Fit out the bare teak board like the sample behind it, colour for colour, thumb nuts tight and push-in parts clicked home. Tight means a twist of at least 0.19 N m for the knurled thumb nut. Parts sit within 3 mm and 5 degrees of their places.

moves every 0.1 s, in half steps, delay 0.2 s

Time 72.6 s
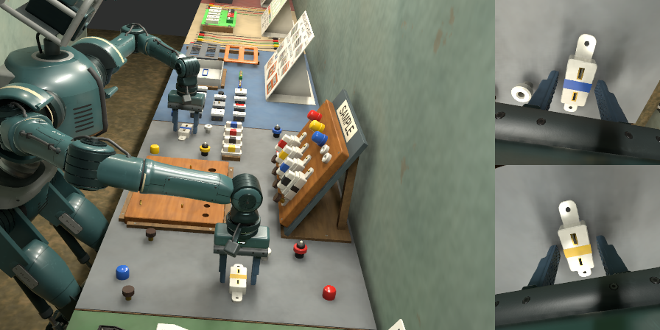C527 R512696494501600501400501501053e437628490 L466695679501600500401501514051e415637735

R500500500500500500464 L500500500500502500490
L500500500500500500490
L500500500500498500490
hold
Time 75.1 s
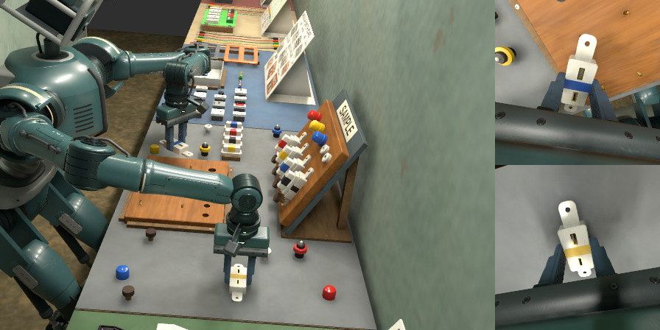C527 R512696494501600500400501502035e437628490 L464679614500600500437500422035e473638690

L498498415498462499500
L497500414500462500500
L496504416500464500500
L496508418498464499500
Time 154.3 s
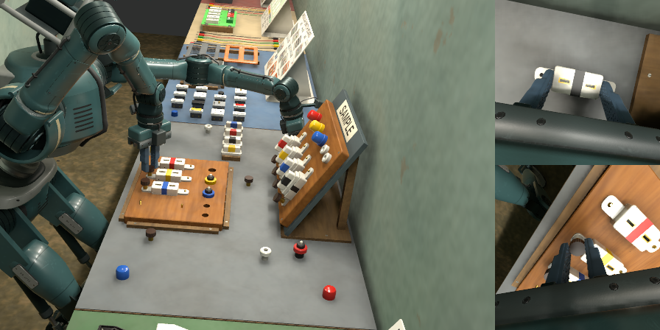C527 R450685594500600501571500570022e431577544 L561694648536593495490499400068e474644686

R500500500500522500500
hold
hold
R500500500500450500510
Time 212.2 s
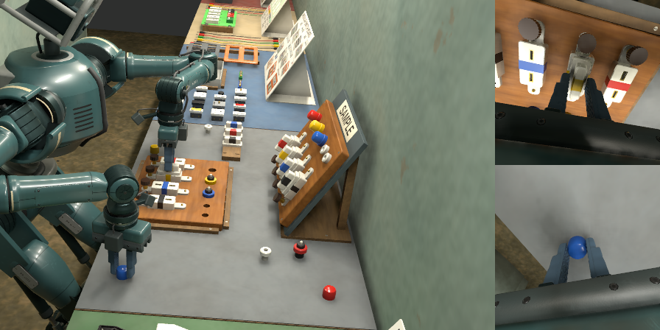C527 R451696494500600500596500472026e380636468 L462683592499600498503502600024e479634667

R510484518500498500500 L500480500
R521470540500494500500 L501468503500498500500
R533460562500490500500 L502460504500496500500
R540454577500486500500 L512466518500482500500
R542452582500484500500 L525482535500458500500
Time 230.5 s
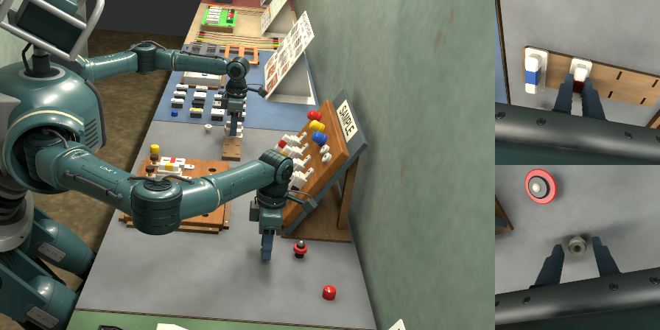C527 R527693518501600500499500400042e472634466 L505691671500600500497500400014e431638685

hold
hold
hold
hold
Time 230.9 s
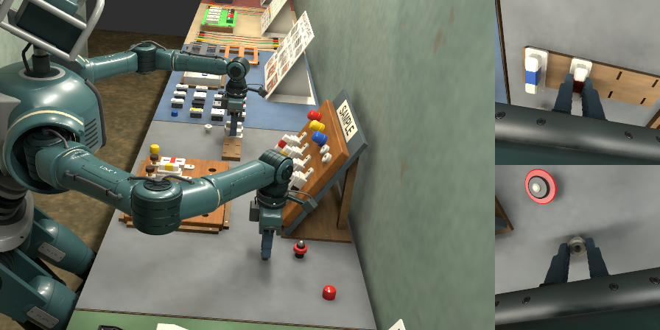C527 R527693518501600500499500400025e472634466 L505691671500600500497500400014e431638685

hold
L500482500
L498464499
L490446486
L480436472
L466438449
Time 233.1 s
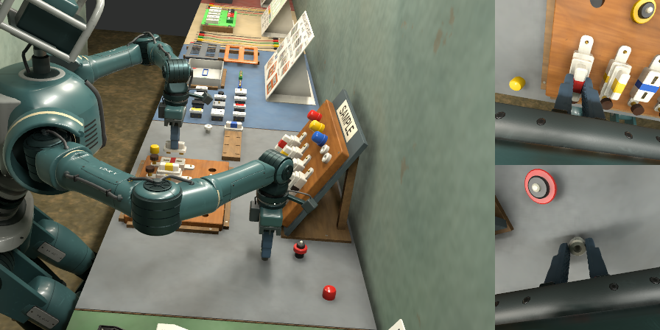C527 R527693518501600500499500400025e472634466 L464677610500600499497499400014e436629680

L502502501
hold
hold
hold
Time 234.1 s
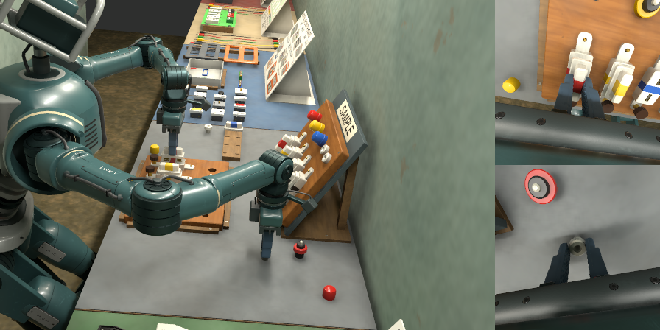C527 R527693518501600500498500400025e472634466 L463681609500600499496499400014e437631680

L498506499500500500500
hold
hold
L500518500
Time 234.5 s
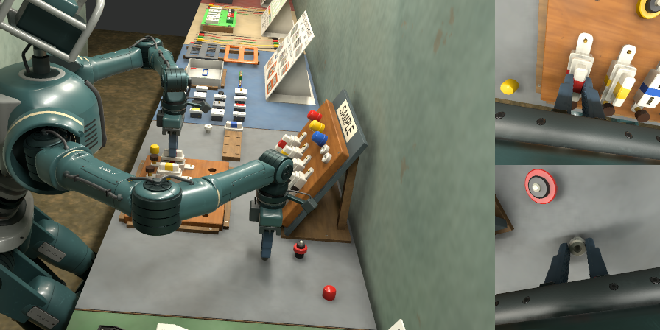C527 R527693518501600500498500400025e472634466 L463682609500600500496500400014e437632680

L500530500
R502500501 L500534500
L500534500
R502502501
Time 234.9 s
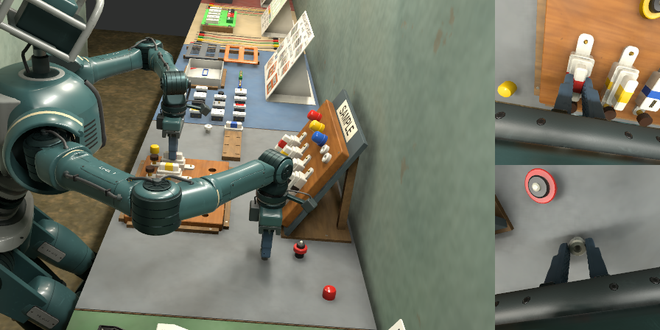C527 R527692518501600500499500400025e472634466 L463684609500600499497499400014e437633680

L500532500
L500520500
L500508500
L500500500
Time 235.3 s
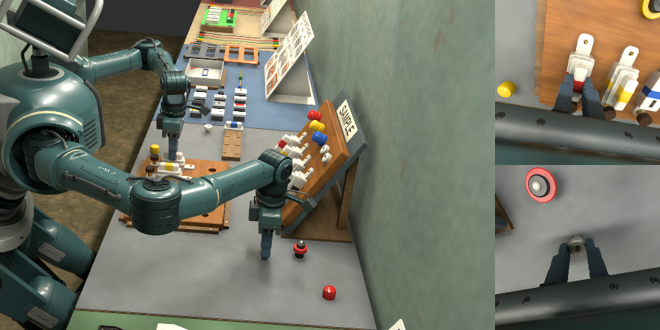C527 R527692518501600500499500400025e472634466 L463684609501600499496499400014e437633680

L500498500
L500496500
hold
hold
R496486502 L500496500500502500510
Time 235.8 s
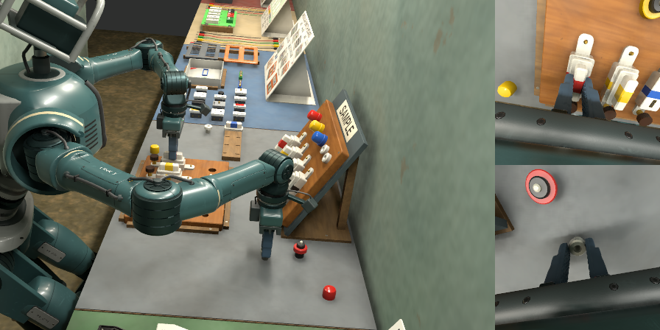C527 R528692518501600500498500400025e472634466 L463684609500600499496499400014e437633680

R490470508
R471458526
R450456546
R433470561e503480507
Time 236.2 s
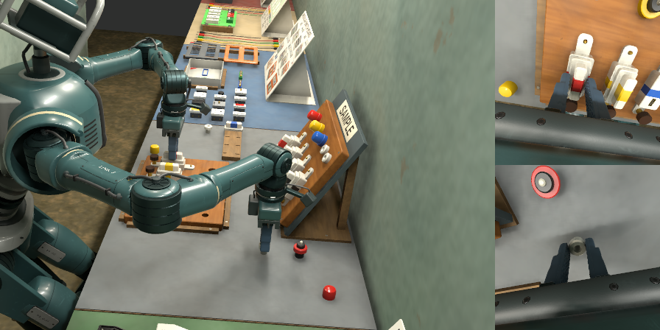C527 R526688520501600500498500400025e472633466 L463683609500600499496499400024e437633680

R425486570 L500498500
R421498573 L500484500
R421500573 L499464502
R421502573 L492448512500498500500
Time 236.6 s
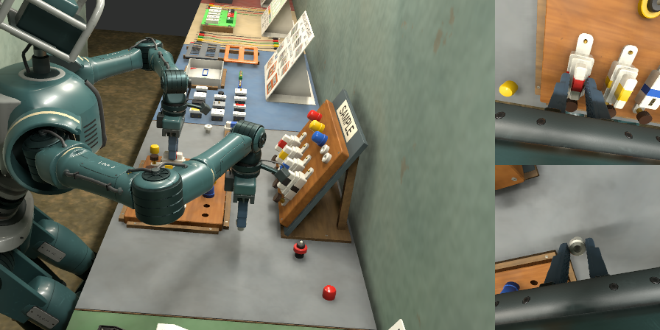C527 R510682534501600500498500400025e473629467 L463683609500600499496499400024e437633680

R426502569 L485444526
R444508552 L475462548
R465514532e512494522 L465488568500500500520e432498553
R483514515 L460512579e414508561
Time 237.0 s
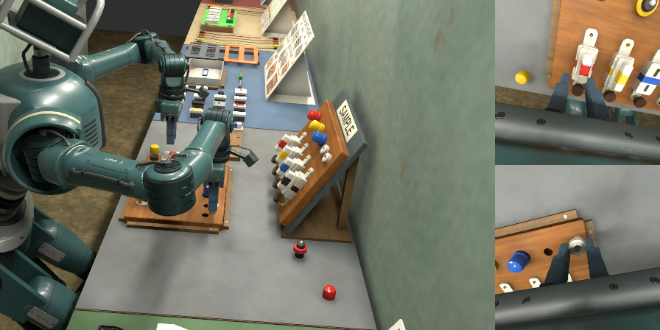C527 R494683549501600500499500400025e477628474 L461672614500600499497499400024e434628682

R497508505 L459530581e410526556
R500506500 L458548578e405532550
L462556573
L471546555
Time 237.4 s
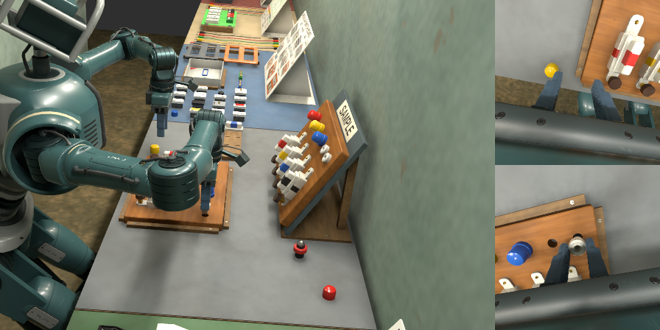C527 R490685552500600501498501400025e478628477 L452676631501600499497499400044e417630694

L481530536
L492514516
hold
L500500500
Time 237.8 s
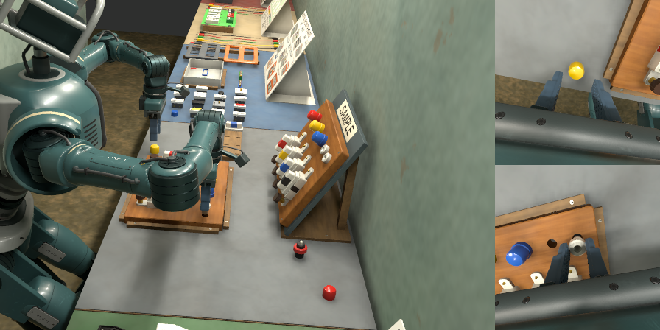C527 R490685552500600501498501400025e478628476 L446684641501600499497499400044e400636700

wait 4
L502500501
hold
hold
hold
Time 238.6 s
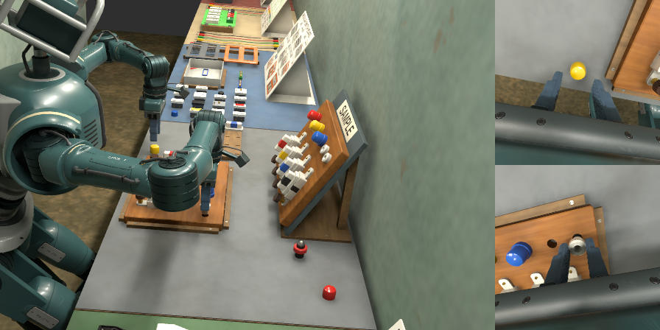C527 R490685552500600501498501400025e478628477 L446685642501600500497500400044e399636700

R503506499 L499518497500502500500
R503510499 L498536496
R500516500 L499544497
R500520500 L500542500
R500514500 L500532500
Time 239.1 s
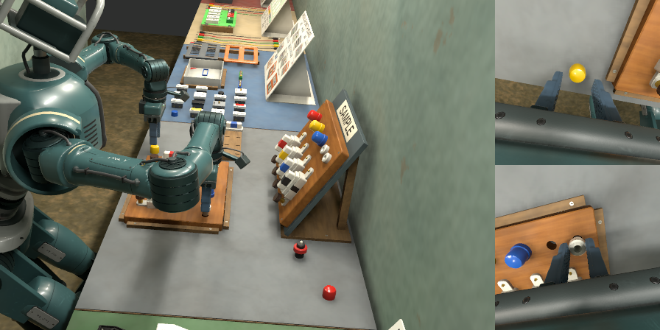C527 R491687552500600501499501400025e479628477 L446688641500600500496500400044e399637700

L500518500
hold
L500502500
hold
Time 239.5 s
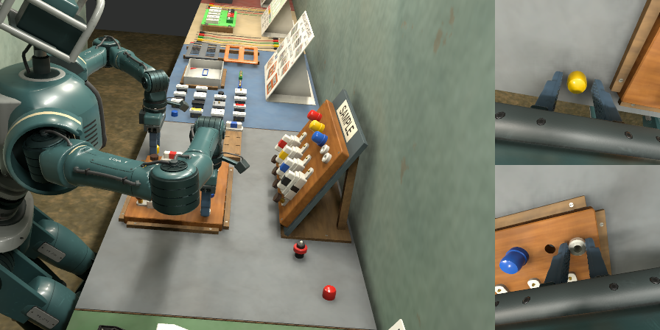C527 R491689552500600501499501400025e479630477 L446695641500600500496500400044e399640700

hold
R500514500 L500500500500500500460
R500526500 L500500500500500500460
R500526500 L500500500500500500460
R500530500
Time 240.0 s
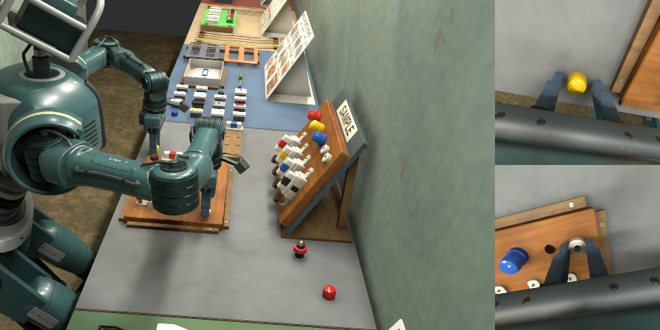C527 R491690552500600501498501400025e479630477 L446696641501600499496499400044e399640700

R500532500
R500530500 L503500499500500500460
R500518500
R500506500
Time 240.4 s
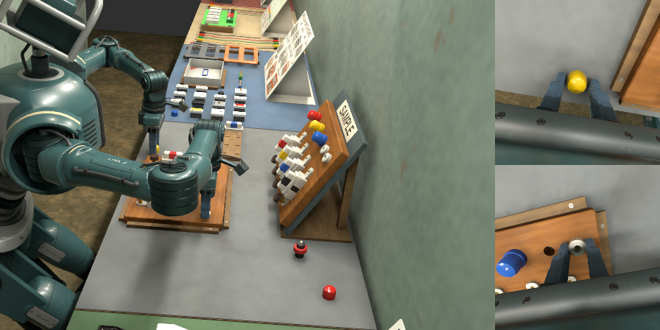C527 R491691552501600501499501400025e479631477 L446696641501600499496499400031e399640700

R500500500 L502500501
R500498500
R500496500
hold
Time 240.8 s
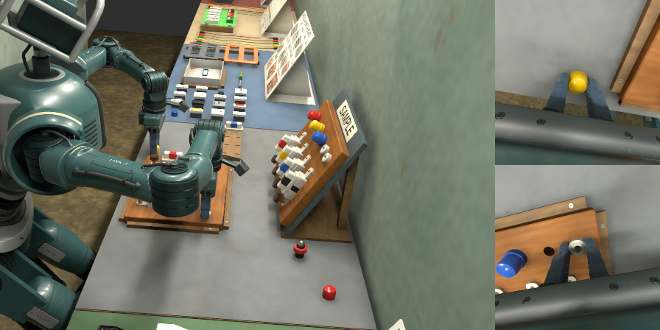C527 R491691552500600501499501400024e479631476 L446696641501600499496499400027e399640700

hold
R500496500500502500510
R500496500500502500509
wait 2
R500492500 L500492500
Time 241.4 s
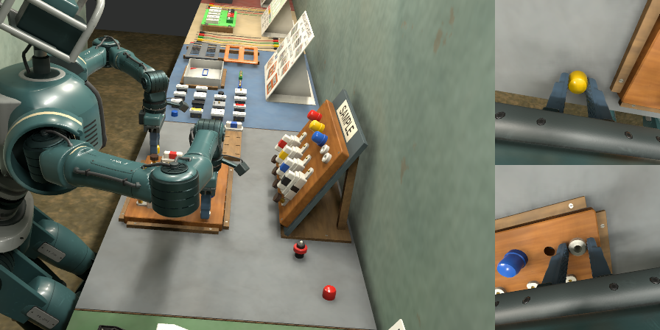C527 R491691552500600501498501400033e479631476 L446695641501600499496500400027e399640700

R500478500 L500474500
R501460491 L501454498
R503446478499504502500 L505438496
R507448452499510502500 L518430480
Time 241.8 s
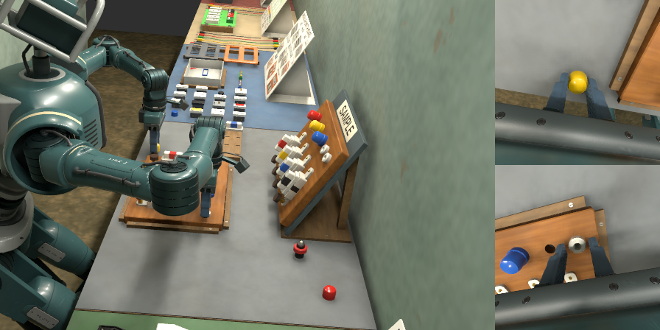C527 R491688552500600501498501400033e479630476 L446693641501600499496499400027e399639701

R515464426501518503500 L536430459e569468478
R524482408501524506515 L552442439e594462463
R534492405500528507500 L566466426
R544498412500530507500 L571486422
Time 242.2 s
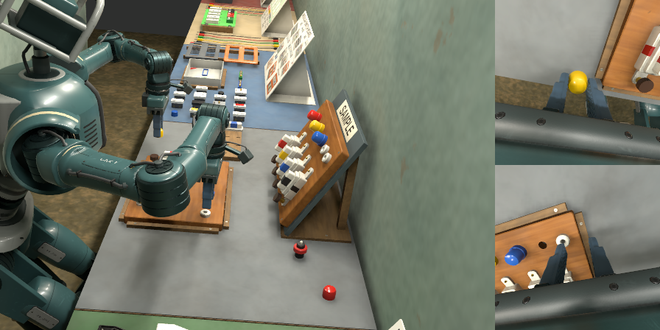C527 R493678541499600501490501401033e473627468 L450678637501600500496500400027e407634698

R556502419501532506500e469508467 L572496420
R571500432501532506500e487502487 L572500420
R585500451501532506500e509500508 L572502420
R594500473502532504500e527498528 L573510419
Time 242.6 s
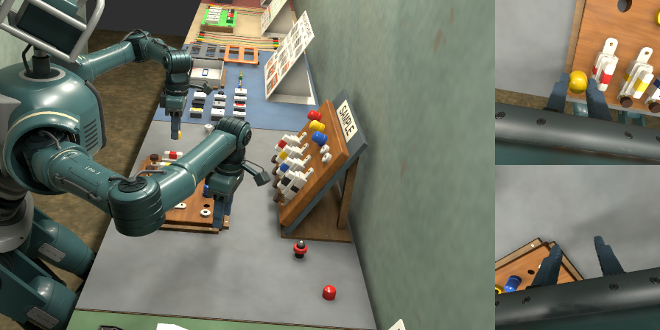C527 R503677522494600503467501405048e464629457 L465673620500600500496500400027e430629686

R598500493502530504500e543494547 L573518419
R600502511502530504500e554494564 L568528425
R601506525502530504500e557496578 L559536436
R592516532503526502500 L542536454
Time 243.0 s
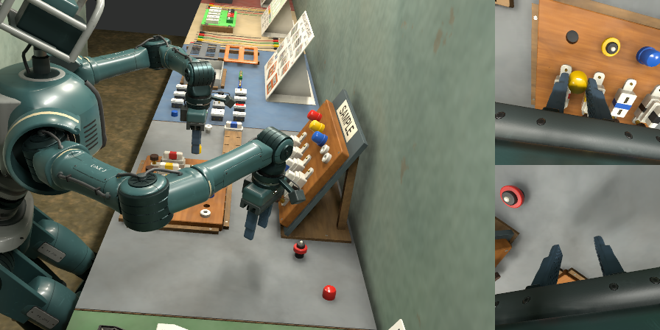C527 R523677514491599506446500416048e469629463 L481675601500600500496500400027e447628668

R579526533503520502500 L523528477
R557526530502514501500 L509516494
R530520520
R511512509499502497500
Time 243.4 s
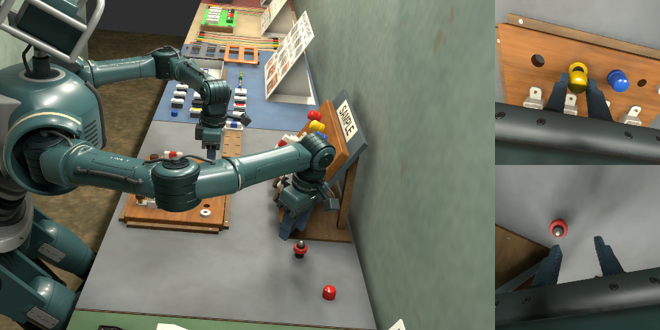C527 R543680520489599511430500429048e481629481 L490682591500600499496499400027e453631657

R502506504 L500500500
hold
R502500501
hold
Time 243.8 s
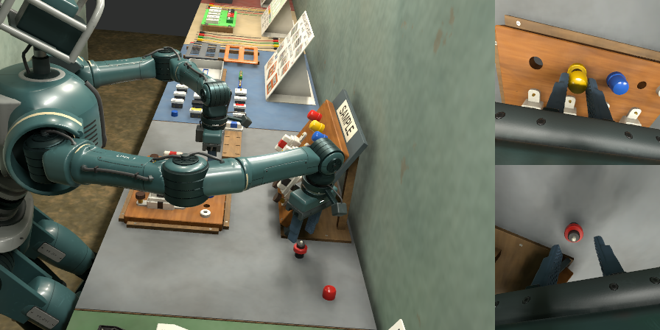C527 R547683522490599511428500431048e483631486 L491683591500600499496499400027e453632657

hold
hold
R502514504 L497504501
R504528505502500501500 L497510501
R505534503 L499522502
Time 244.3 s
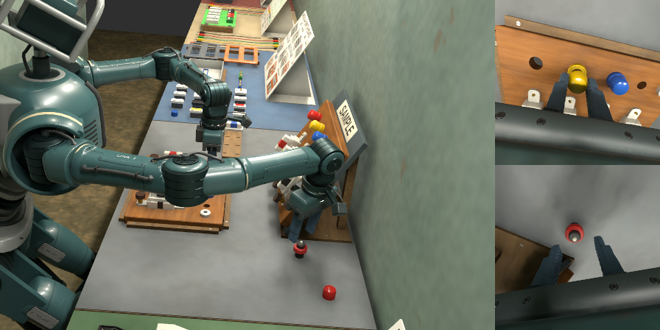C527 R547683522490599511428500431048e483631486 L491683591500600499496499400027e453632657

R502532501 L500528500
R500526500 L500518500499500497500
R500514500
R500506500
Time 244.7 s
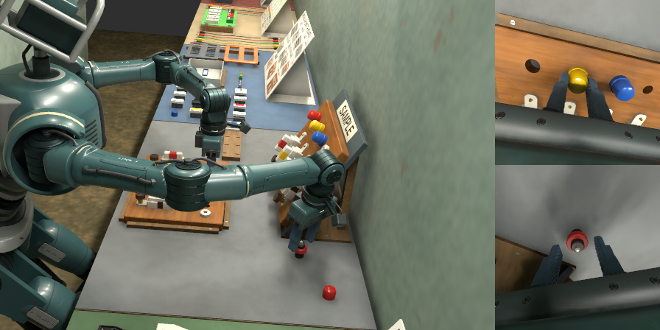C527 R547690523489599512428500431048e484634487 L490687591500600499496499400027e453634657

hold
L500500500
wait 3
R500500500500500500460 L500510500
R500500500500500500460 L500522500
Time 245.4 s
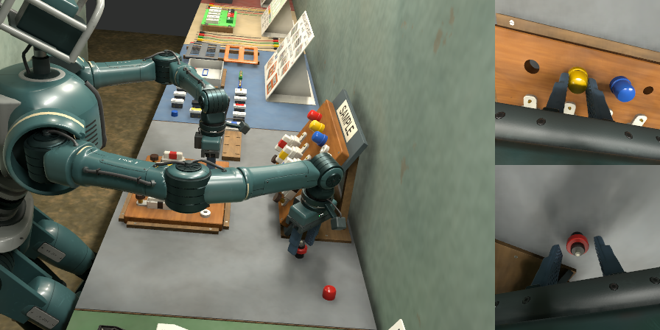C527 R547692523490599512428500431048e484635487 L490687591502600499496499400027e453634658

R500500500500500500460 L500528500
R502502501500500500463 L500532500501500503500
L502534501
L500530500
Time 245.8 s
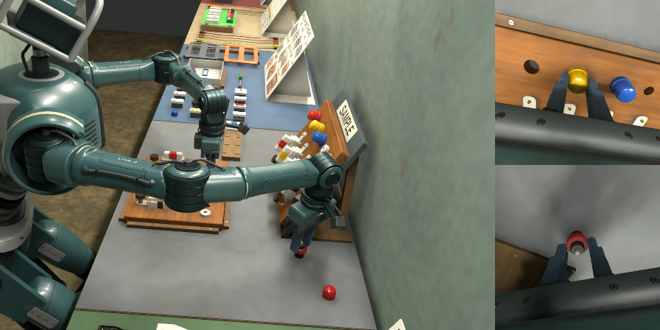C527 R547691523490599512428501431030e484635487 L490688591502600499496499400027e453635658

L500520500
L500506500
L500500500
L500498500
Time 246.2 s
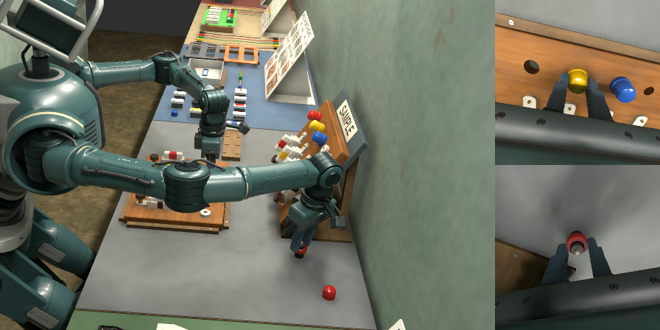C527 R547691523490599512428501431030e484635487 L490688591501600499496499400027e453635657

hold
hold
R496496499 L500496500500500500510
R488488500500498500500
R464478500500496500500
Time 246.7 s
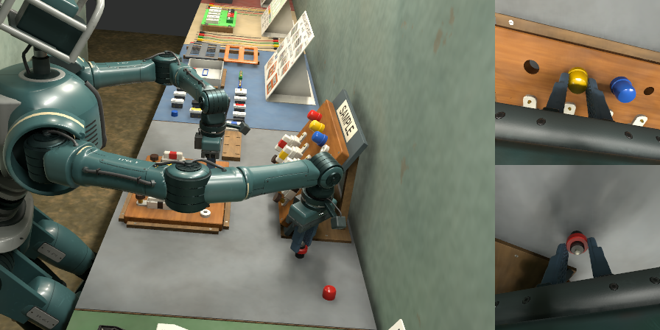C527 R547691523490599512428501431030e484635487 L490688591501600499496499400027e453635658

R437474502500492500500
R415472506500488500500
R402472510501484503500 L500500500
R399470515501482503500 L500488500e500488500
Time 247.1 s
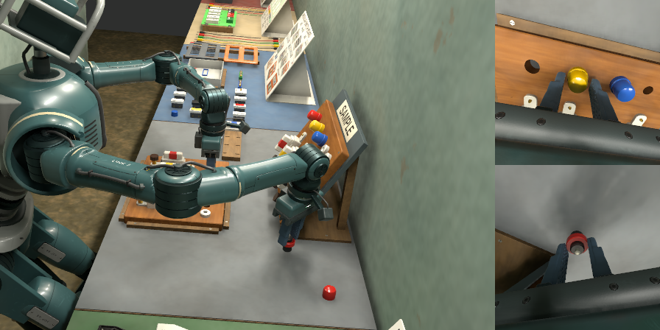C527 R537687523490599511431501428030e480633479 L490687591501600499496499400037e453635658

R399470519502482501500 L500472500e499476497
R400472525502482501500e473492468 L501460503
R403474532499482502500e478486476 L501456513
R406468541499482502500 L508468539
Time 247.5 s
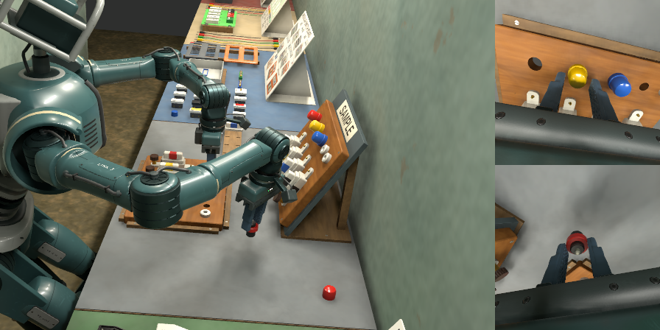C527 R515680527489599510441501419030e472630466 L490684591501600499496499400037e453632657

R409470550501482503500 L509490566500500500494
R417472560501482503500 L514498588
R425472570500482500500 L516500599
R437472581500482500500 L517500605
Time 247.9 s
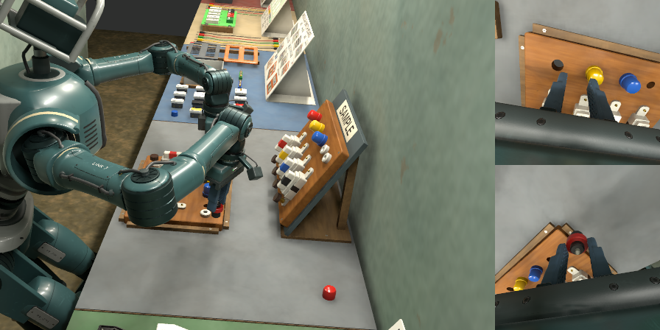C527 R495674536486599508453501412030e469627463 L492678602502600499496499400031e450629663

R452476588501482503500e540472570 L516500606
R467484593501482503500e542472582 L517500605
R480492597500484500500 L517500605
R492498600501484498500 L516502606
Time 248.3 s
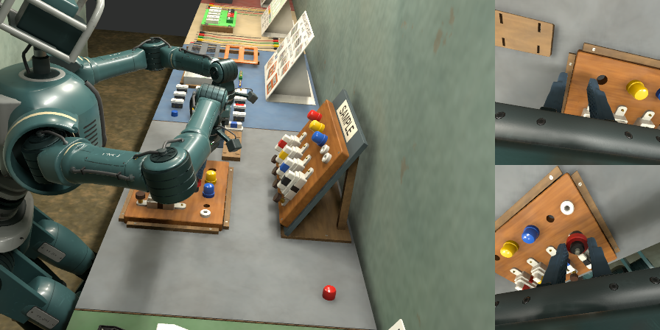C527 R482668555485599506465500406030e476622475 L496678625502600499496499400031e441631675

R502502602503482499500 L515502605501498503500
R512502601502482501500 L516500604e477496521
R520502597500482500500 L518498603e479496517
R526508596501482498500 L517498605e484498513
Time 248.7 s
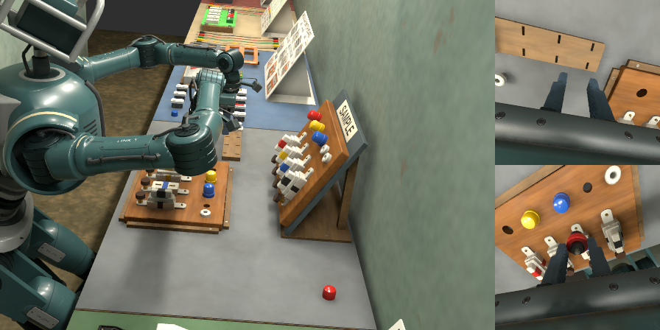C527 R480668577484599504478501402030e484620496 L500678648500600499497499400031e434632683

R531518595503484499500 L516502604e489500509
R535536592500484500500 L517504602e494502506
R538550585501486498500 L516510596e500502500
R530556563501490498500 L512520573
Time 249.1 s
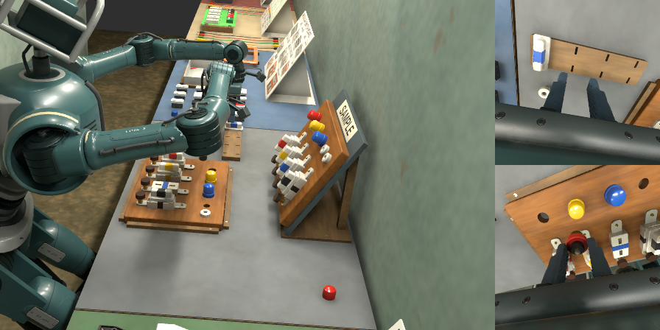C527 R486671598483599502491501400030e486621519 L504678672500600499497499400031e430632686

R521552538 L506524545
R512538518501498498500 L504522519
R504524505 L501516506
hold
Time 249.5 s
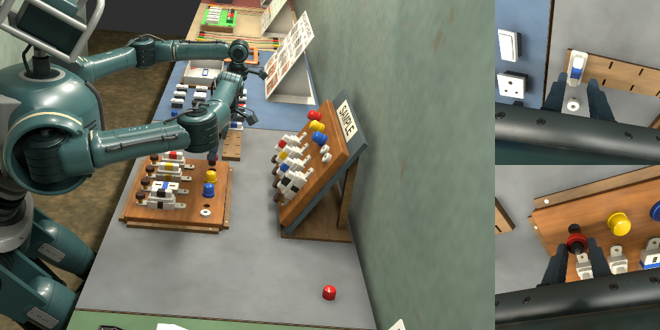C527 R491682611484599501498501400030e485627536 L506682686500600499497499400031e430633686

R501502498
L500500500
hold
hold
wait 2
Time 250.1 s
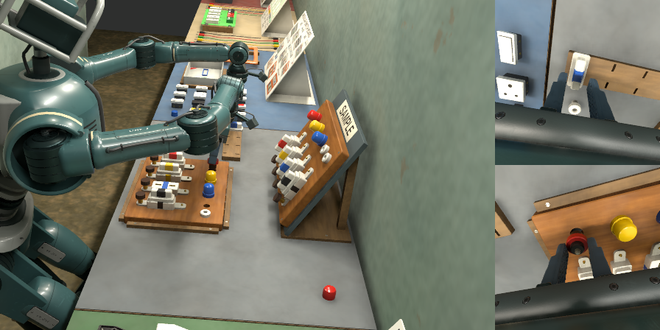C527 R491684611484599501498501400030e485629536 L506684686501600500497500400031e430634686

R503500499
hold
R500500500
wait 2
R497504501 L501520498
R497510501502500501500 L501538498
